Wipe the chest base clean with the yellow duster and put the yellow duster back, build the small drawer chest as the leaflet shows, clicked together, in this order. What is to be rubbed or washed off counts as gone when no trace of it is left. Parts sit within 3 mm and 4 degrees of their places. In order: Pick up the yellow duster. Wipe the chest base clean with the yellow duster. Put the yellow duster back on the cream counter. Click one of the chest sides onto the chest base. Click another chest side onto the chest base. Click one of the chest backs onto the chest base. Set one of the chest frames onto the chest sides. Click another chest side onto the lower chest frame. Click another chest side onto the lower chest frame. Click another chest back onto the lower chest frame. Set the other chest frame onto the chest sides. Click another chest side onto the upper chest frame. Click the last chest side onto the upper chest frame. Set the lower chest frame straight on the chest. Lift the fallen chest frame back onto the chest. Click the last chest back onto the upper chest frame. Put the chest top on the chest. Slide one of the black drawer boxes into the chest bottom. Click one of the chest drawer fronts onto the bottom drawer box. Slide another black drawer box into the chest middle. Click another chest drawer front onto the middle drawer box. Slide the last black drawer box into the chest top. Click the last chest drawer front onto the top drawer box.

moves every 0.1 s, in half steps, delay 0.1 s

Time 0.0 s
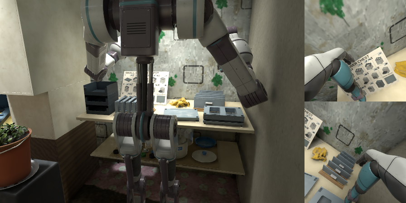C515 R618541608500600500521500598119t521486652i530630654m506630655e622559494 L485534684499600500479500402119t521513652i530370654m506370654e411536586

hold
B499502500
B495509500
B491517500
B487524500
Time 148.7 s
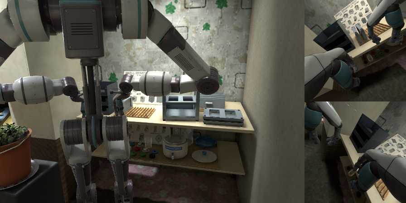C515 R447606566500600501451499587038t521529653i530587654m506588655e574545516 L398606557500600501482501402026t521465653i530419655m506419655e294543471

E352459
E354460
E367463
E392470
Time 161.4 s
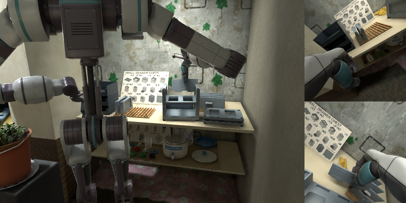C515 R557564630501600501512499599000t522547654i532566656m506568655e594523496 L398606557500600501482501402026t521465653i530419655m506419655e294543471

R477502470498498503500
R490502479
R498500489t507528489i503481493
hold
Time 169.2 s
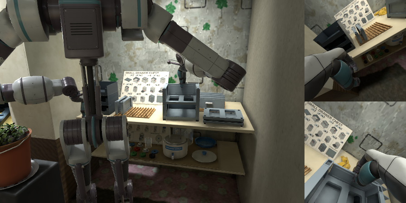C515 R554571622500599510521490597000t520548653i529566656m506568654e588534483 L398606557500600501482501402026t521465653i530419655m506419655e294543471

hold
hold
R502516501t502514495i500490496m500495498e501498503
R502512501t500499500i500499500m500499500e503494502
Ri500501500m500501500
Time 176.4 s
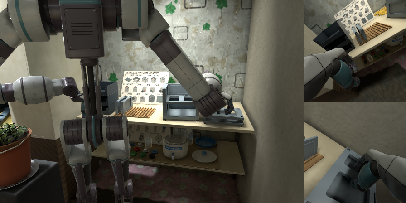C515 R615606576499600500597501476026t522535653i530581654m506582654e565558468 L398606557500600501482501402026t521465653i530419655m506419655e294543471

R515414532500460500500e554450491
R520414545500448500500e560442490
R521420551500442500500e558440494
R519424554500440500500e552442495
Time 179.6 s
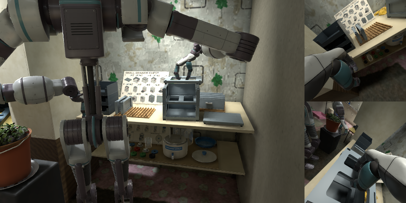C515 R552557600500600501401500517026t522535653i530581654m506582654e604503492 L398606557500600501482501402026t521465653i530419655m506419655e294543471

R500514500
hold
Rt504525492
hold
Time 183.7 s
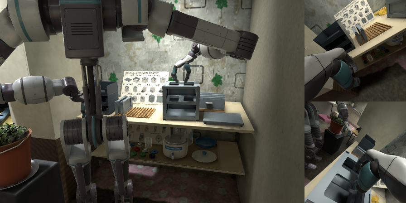C515 R550556600500600501401499514037t522529653i530587655m506587654e604500494 L398606557500600501482501402026t521465653i530419655m506419655e294543471

R459476532
R470486523
R477490516e504466527
R478490514e504462527
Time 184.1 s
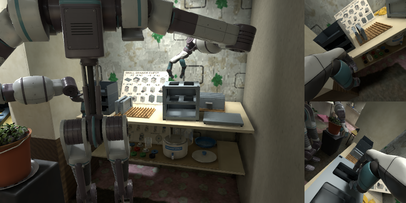C515 R542551606500600500401500514037t522529653i530587655m506587654e605492502 L398606558500600501482501402026t521465653i530419655m506419655e294543471

R478490514e502466526
R477492516e501464527
R477492516e502446528
R480490515e499458526
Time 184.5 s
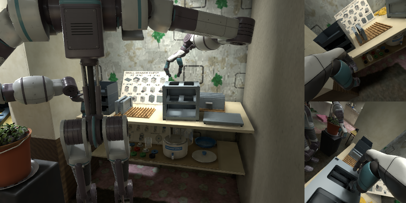C515 R537549609500600500401500514038t522529653i530587655m506587654e606482508 L398606557500600501482501402026t521465653i530419655m506419655e294543471

R480488515
R475488519
R468488522
R461484524
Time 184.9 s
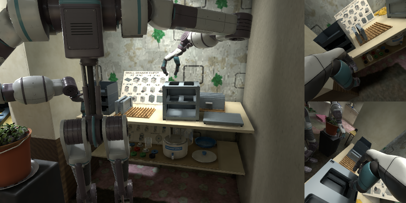C515 R532547613500600501401500514038t522529653i530587655m506587654e604487512 L398606557500600501482501402026t521465653i530419655m506419655e294543471

R460482526
R460484526
R452478530
R437470539
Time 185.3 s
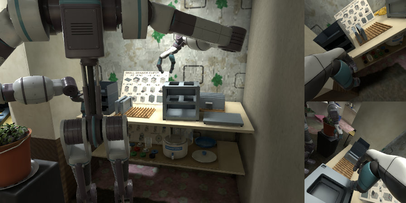C515 R524543618500600501401500514038t522529653i530587655m506587654e599499520 L398606557500600501482501402026t521465653i530419655m506419655e294543471

R425464546
R413458552
R401448556
R393440557
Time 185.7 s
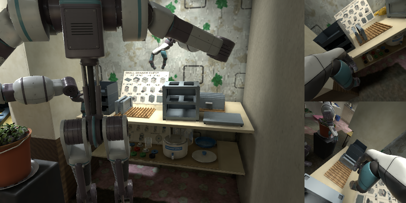C515 R508535628500600500401500514038t522529653i530587655m506587654e586510538 L398606557500600501482501402026t521465653i530419655m506419655e294543471

R392436555
R394434551
R395432547
R396428545
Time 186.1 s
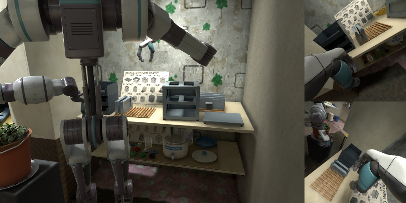C515 R485521640500600500401500513038t522529653i530587655m506587654e568512560 L398606557500600501482501402026t521465653i530419655m506419655e294543471

R396424542
R397422541
R398420539
R398420539
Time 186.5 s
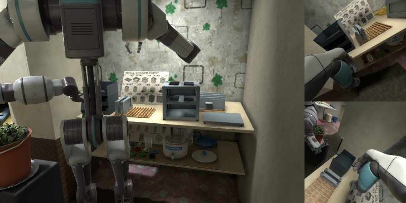C515 R463505649500600500401500513038t522529653i530587655m506587654e549507578 L398606557500600501482501402026t521465653i530419655m506419655e294543471

R398420539
R402426540
R407432540
R422446536
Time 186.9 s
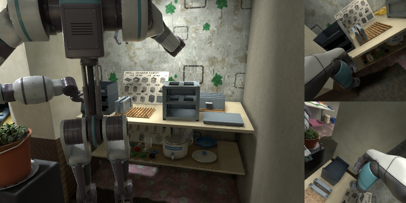C515 R442489658500600500401500513038t522529653i530587655m506587654e529496592 L398606557500600501482501402026t521465653i530419655m506419655e294543471

R439460529
R462474520
R477486513
R490492508
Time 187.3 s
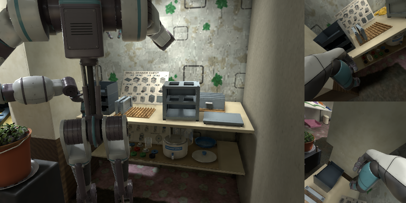C515 R430481663500600500401500513038t522529653i530587655m506587654e519489596 L398606557500600501482501402026t521465653i530419655m506419655e294543471

hold
hold
R500500500
hold
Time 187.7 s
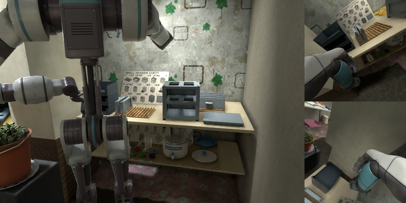C515 R429480664500600501401500513038t522529653i530587655m506587654e518489597 L398606557500600501482501402026t521465653i530419655m506419655e294543471

hold
hold
R501504503
R499504504
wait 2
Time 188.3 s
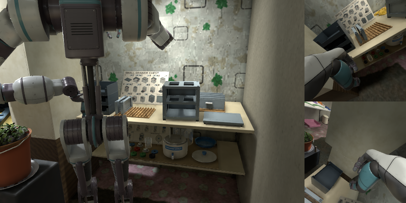C515 R429481664500600501401500513038t522529653i530587655m506587654e518489597 L398606557500600501482501402026t521465653i530419655m506419655e294543471

hold
B500499499
B500496495
B501491488
B502485481
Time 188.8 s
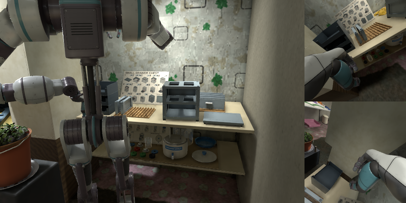C515 R431481665500600501401500514038t522529653i530587655m506587654e522489596 L399606558500600501481501402026t521465653i530419655m506419655e296543473

B502479474
B502474467
B502470462
B502467458
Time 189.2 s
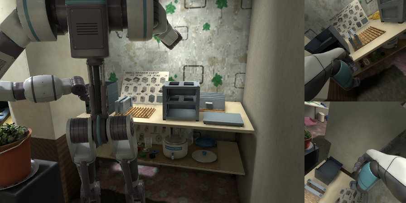C515 R456481667500600501403500523038t522529653i530587655m506587654e543489590 L416606563500600501473501404026t521465653i530419655m506419655e306543489

R501500498 B503465455
B503463453
B503463452
B502463453
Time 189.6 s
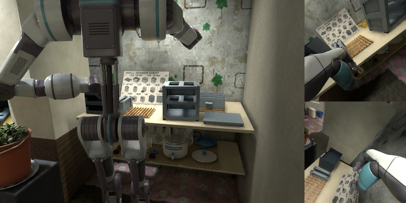C515 R497481666500600501406500535038t522529653i530587655m506587654e572489578 L442606569500600501460501408026t521465653i530419655m506419655e325543510

B502465455
B502467458
B502471462
B502475468
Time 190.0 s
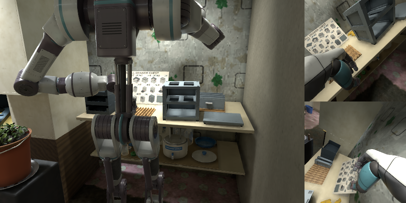C515 R536481660500600501412499547038t522529653i530587655m506587654e598489563 L469606570500600501449501414026t521465653i530419655m506419655e344543527

B502480474
B502485481
B501491488
hold
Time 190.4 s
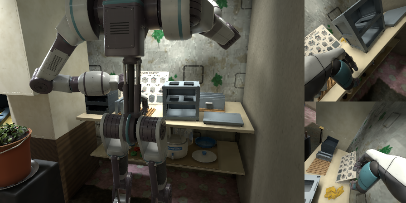C515 R557481654500600501415499553038t522529653i530587655m506587654e610490555 L484606570500600501443500418026t521465653i530419655m506419655e354543534

hold
hold
hold
hold
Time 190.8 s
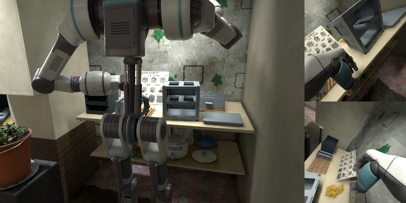C515 R556481654500600501415500553038t522529653i530587655m506587654e610489555 L484606570500600501442501418026t521465653i530419655m506419655e353543534

hold
hold
hold
hold
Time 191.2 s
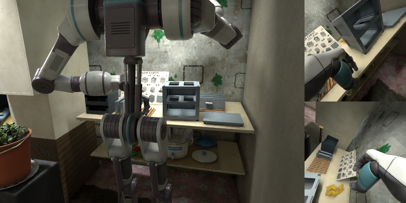C515 R557481654500600501416500554038t522529653i530587655m506587654e610489555 L484606570500600501442501418026t521465653i530419655m506419655e354543534

hold
hold
E507501
E528503
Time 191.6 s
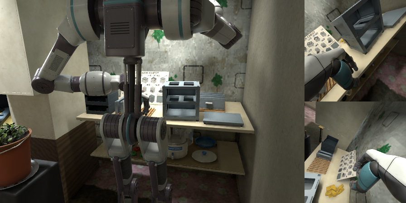C515 R557481654500600501416500553038t522529653i530587655m506587654e610489555 L484606570500600501442501418026t521465653i530419655m506419655e354543534

E558505
E591508
E620510
E642512
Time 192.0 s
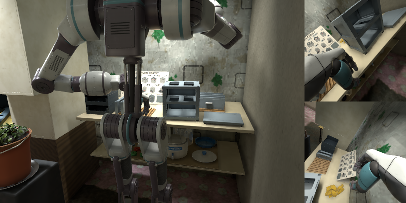C515 R557481654500600501416500553038t522529653i530587655m506587654e610489555 L484606570500600501442501418026t521465653i530419655m506419655e354543534

E655514
E657514
E650513
E632511
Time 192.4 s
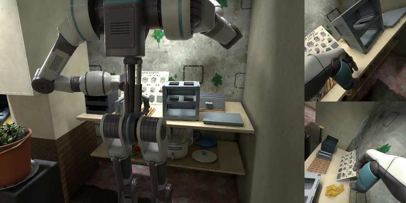C515 R557481654500600501416500553038t522529653i530587655m506587654e610489555 L484606570500600501442501418026t521465653i530419655m506419655e354543534

E606509
E573507
hold
hold
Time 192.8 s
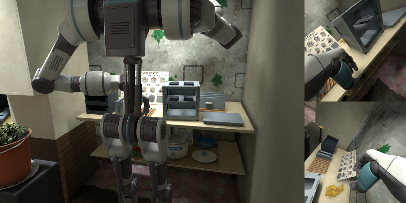C515 R557481654500600501416500553038t522529653i530587655m506587654e610489555 L484606570500600501442501418026t521465653i530419655m506419655e354543534

hold
hold
hold
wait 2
L494486516502504500500
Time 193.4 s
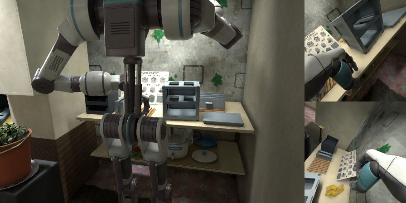C515 R557481654500600501416500553038t522529653i530587655m506587654e610489555 L484606570500600501442501418026t521465653i530419655m506419655e354543534

L487478532502512500500
L475472549502522500500
L462472563500530500500
L452464579500542500500
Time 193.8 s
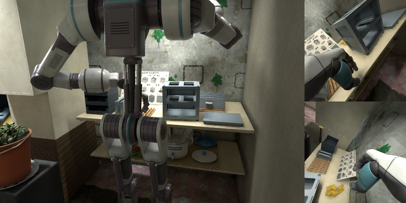C515 R557481654500600501416500553038t522529653i530587655m506587654e610489555 L481602577500600502433502425026t521465653i530419655m506419655e348532540

L446458589498552500500
L448456587498554498500
L452458581498552498500
L456464575498548498500
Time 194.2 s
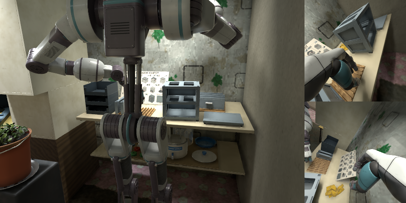C515 R557481654500600501416500553038t522529653i530587655m506587654e610489555 L470594594500600502411501454026t521465653i530419655m506419655e340510550

L458466573500546500500
L458468573500546500500
L454468577498548500500
L452468583498550500500
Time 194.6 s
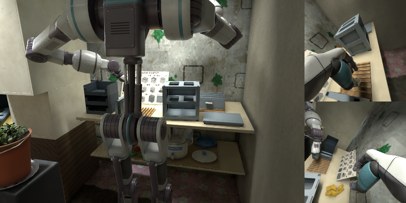C515 R557481654500600501416500553038t522529653i530587655m506587654e610489555 L461587609500600502401500487026t521465653i530419655m506419655e340501556

L454472583498546500500
L456478581498540500500
L466490565500530500500
L475502543500520502500
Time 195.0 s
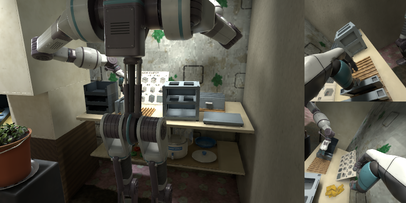C515 R557481654500600501416500553038t522529653i530587655m506587654e610489555 L452581626501600501402501518026t521465653i530419655m506419655e345501562

L487512520500512502500
L494514508500504502500
L500512502
hold
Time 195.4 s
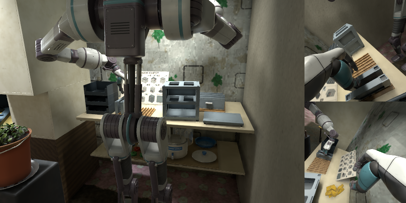C515 R557481654500600501416500553038t522529653i530587655m506587654e610489555 L449583630501600501403500525026t521465653i530419655m506419655e348503564

hold
hold
hold
L502512498
L502526496498500502500
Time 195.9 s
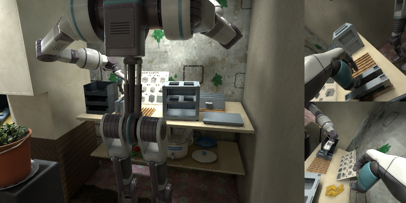C515 R557481654500600501416500553038t522529653i530587655m506587654e610489555 L449584630500600501403500525026t521465653i530419655m506419655e348504564

L504542496e512512508
L504548496498500502500
L502542498
L500530498
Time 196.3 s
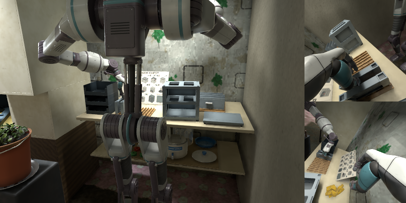C515 R557481654500600501416500554038t522529653i530587655m506587654e610489555 L450593629499600499403499525026t521465653i530419655m506419655e350507565

L500514500
hold
hold
hold
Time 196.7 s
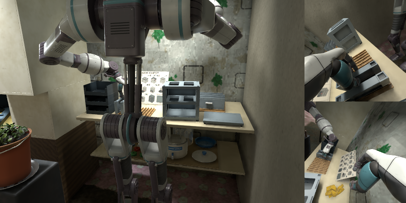C515 R557481654500600501416500553038t522529653i530587655m506587654e610489555 L450595629499600500403499525026t521465653i530419655m506419655e351508565

Lt501499501i500503500m500502500
L500500500t501496501i500506500m500506500
Li500506500
Lt500494500i500507500m500506500
Lt500498499i500502499m500501499
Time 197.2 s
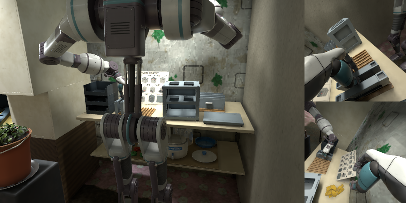C515 R557481654500600501416500553038t522529653i530587655m506587654e610489555 L450595629499600500403499525019t521463654i530424655m506424655e351508565

Lt501490497i499506498m500503498
Lt502481494i499511496m500505497
Lt502475492i499515495m500508497
hold
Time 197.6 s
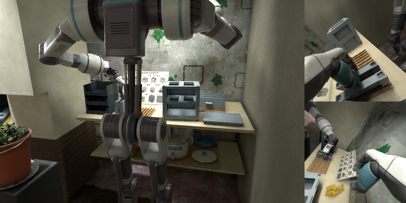C515 R557481654500600501416500553038t522529653i530587655m506587654e610489555 L450595629499600500403499525016t521461653i530425655m506424654e351508565

Li500516494
hold
hold
L500484500
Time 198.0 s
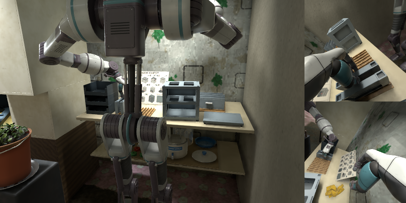C515 R557481654500600501416500553038t522529653i530587655m506587654e610489555 L450595629499600500403499525015t521461653i530425655m506424654e351508565

L502464500
L508438498
L522418491
L544402487e500470516
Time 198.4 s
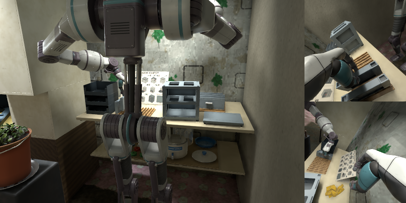C515 R557481654500600501416500553038t522529653i530587655m506587654e610489555 L452583628499600500403499525015t521461653i530425654m506424654e349504565

L566394484e511472526
L584398480498500500500e523480533
L591402480498498500500e531486539
L595406477e539490545
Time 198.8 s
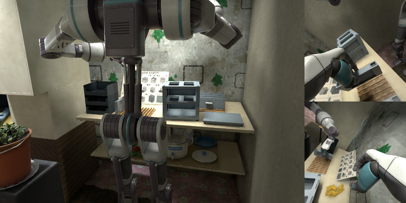C515 R557481654500600501416500553038t522529653i530587655m506587654e610489555 L468562625499600500403499524015t521461653i530425654m506424654e353499572

L597410477500498498500e545490547
L603416475500498498500e555492551
L607420475500496500500e563492554
L613430471e574494558
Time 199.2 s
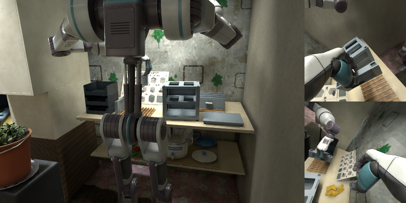C515 R557481654500600501415500553038t522529653i530587655m506587654e610489555 L490544620499600500402499522015t521461653i530425654m506424654e364497583

L617438471500498498500e582494558
L621446471500498498500e587494556
L621452469500496498500
L625464467
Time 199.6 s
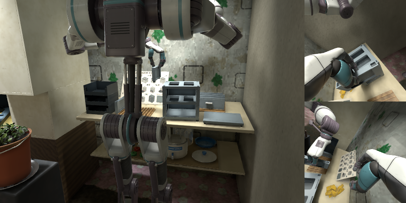C515 R557481654500600501416500553038t522529653i530587655m506587654e610489555 L515532613499600500402499520015t521461653i530425654m506424654e383496595

L627472465500496498500
L629482465e613496541
L629490463e615496535
L631498463502498498500e619500527
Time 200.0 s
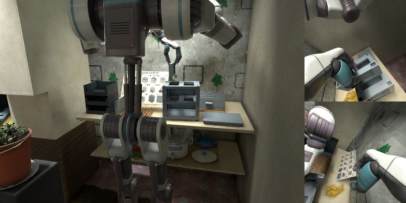C515 R557481654500600501416500553038t522529653i530587655m506587654e610489555 L542528606499600499402499518015t521461653i530425654m506424654e408495604

L629506463502496498500e619506519
L623512465e612508511
L611520467e604510503
L587526474500498498500e580512498
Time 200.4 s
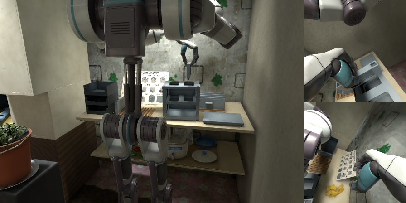C515 R557481654500600501416500553038t522529653i530587655m506587654e610489555 L568530598499600500401499516015t521461653i530425654m506424654e432496606

L560526482
L530524493
L508524500
L498514502
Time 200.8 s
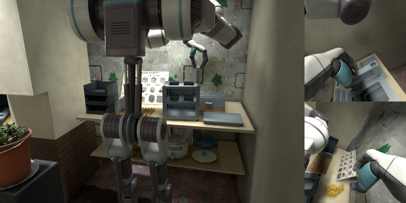C515 R557481654500600501416500553038t522529653i530587655m506587654e610489555 L577535595499600499401499515015t521461653i530425654m506424654e440498606

hold
hold
hold
hold
